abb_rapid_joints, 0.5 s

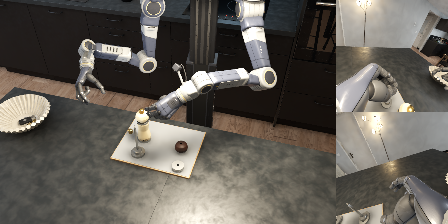R joints 71 13 -11 99 59 -88 3, 423 -403 1140, 41 67 -61, 85 -53 0, 70, tips 15 4 124, 24 89 125, 6 90 125, -10 41 66, -22 39 60. L joints 18 43 -66 85 57 -44 46, 494 -142 1161, -25 -75 -61, -95 31 0, 0, tips 15 -44 124, 24 -52 125, 6 -52 125, -10 -41 60, -22 -40 55. Torso joints 800. Base. Camera 1453 154 2014, -74 -17 -66, -20 98 -3
T_ROB_R: MoveAbsJ [70.7,13.4,-11.0,99.4,59.3,-87.6,2.6], vmax, fine, tool0;
T_ROB_R: g_MoveTo 70.1;
T_ROB_R: Set_thumb [15.1,4.2,124.1];
T_ROB_R: Set_index [23.8,89.1,125.5];
T_ROB_R: Set_middle [6.0,89.6,125.3];
T_ROB_R: Set_ring [-9.7,40.6,66.1];
T_ROB_R: Set_little [-21.5,39.0,59.9];
T_ROB_L: MoveAbsJ [18.3,43.4,-66.1,85.5,57.2,-44.0,45.8], vmax, fine, tool0;
T_ROB_L: g_MoveTo 0.0;
T_ROB_L: Set_thumb [15.5,-43.9,123.5];
T_ROB_L: Set_index [23.9,-52.2,125.2];
T_ROB_L: Set_middle [5.6,-51.6,124.5];
T_ROB_L: Set_ring [-9.7,-41.2,60.5];
T_ROB_L: Set_little [-21.5,-40.4,54.7];
Set_torso [800.1];
Set_base [0.0,0.0,0.0];

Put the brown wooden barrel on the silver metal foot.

T_ROB_R: MoveAbsJ [70.8,13.3,-10.9,99.5,59.4,-87.8,2.5], vmax, fine, tool0;
T_ROB_R: g_MoveTo 69.8;
T_ROB_R: Set_thumb [15.2,4.1,124.1];
T_ROB_R: Set_index [23.7,88.8,125.4];
T_ROB_R: Set_middle [6.0,89.4,125.3];
T_ROB_R: Set_ring [-9.8,40.6,66.1];
T_ROB_R: Set_little [-21.4,39.0,60.0];
T_ROB_L: MoveAbsJ [18.4,43.3,-66.2,85.8,56.9,-44.1,46.1], vmax, fine, tool0;
T_ROB_L: g_MoveTo 0.5;
T_ROB_L: Set_thumb [16.3,-46.5,122.7];
T_ROB_L: Set_index [23.8,-50.7,124.9];
T_ROB_L: Set_middle [5.6,-50.7,124.1];
T_ROB_L: Set_ring [-10.5,-41.9,60.3];
T_ROB_L: Set_little [-21.2,-40.3,54.7];
Set_base [-11.9,-17.4,-5.5];
